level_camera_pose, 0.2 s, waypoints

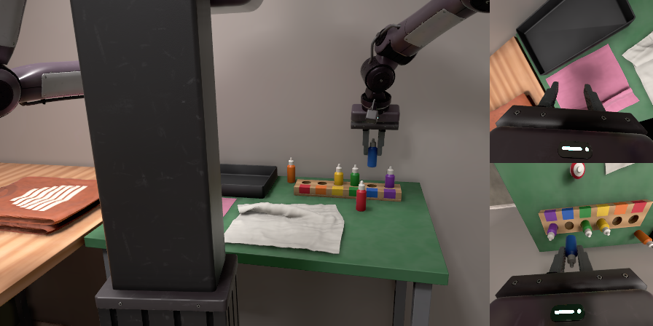R 317 294 1057, 8 95 30, -96 -1 28, 22. L -181 271 1030, 3 94 34, 63 24 -73, 50. Base. Camera 416, -1 29 96, 100 4 0
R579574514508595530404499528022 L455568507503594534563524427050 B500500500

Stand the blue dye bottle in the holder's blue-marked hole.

R580582513508595530404499528016 L455568508503594534564524427050
